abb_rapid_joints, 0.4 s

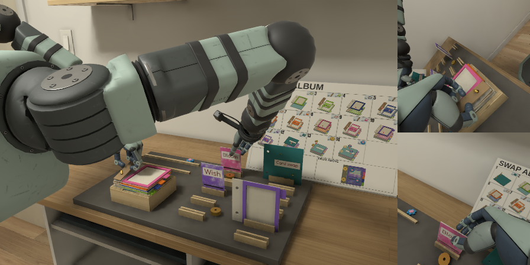R joints 109 42 38 89 2 2 -29, 621 -191 102, 8 50 -86, 100 0 9, 13, tips 13 26 104, 18 52 106, 3 52 105, -11 53 102. L joints 117 23 43 110 14 -16 -89, 415 29 90, -4 5 -100, -2 100 5, 9, tips 15 -24 90, 15 -54 92, 5 -38 54, -8 -36 48. Torso joints 710. Base. Camera -209 -526 470, 83 45 -33, 47 -88 -3
T_ROB_R: MoveAbsJ [108.9,42.1,37.8,88.9,2.2,1.6,-29.4], vmax, fine, tool0;
T_ROB_R: g_MoveTo 13.3;
T_ROB_R: Set_thumb [13.1,26.5,104.4];
T_ROB_R: Set_index [18.0,52.2,105.8];
T_ROB_R: Set_middle [2.9,52.4,105.4];
T_ROB_R: Set_ring [-10.6,52.5,101.9];
T_ROB_L: MoveAbsJ [116.5,23.5,42.5,110.4,13.5,-15.6,-89.1], vmax, fine, tool0;
T_ROB_L: g_MoveTo 9.4;
T_ROB_L: Set_thumb [14.9,-23.8,90.4];
T_ROB_L: Set_index [14.9,-53.9,92.0];
T_ROB_L: Set_middle [5.3,-37.7,54.2];
T_ROB_L: Set_ring [-8.5,-35.8,48.3];
Set_torso [710.1];
Set_base [0.0,0.0,0.0];

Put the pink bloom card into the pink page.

T_ROB_R: MoveAbsJ [108.8,42.1,37.8,88.9,2.2,1.6,-29.4], vmax, fine, tool0;
T_ROB_R: g_MoveTo 1.8;
T_ROB_R: Set_thumb [13.1,31.4,104.4];
T_ROB_R: Set_index [18.0,45.2,105.8];
T_ROB_R: Set_middle [3.9,47.4,105.4];
T_ROB_R: Set_ring [-10.6,47.5,101.9];
T_ROB_L: g_MoveTo 0.0;
T_ROB_L: Set_thumb [14.9,-27.8,88.8];
T_ROB_L: Set_index [15.4,-49.0,90.0];
T_ROB_L: Set_middle [5.3,-37.8,54.2];
T_ROB_L: Set_ring [-8.5,-35.9,48.2];
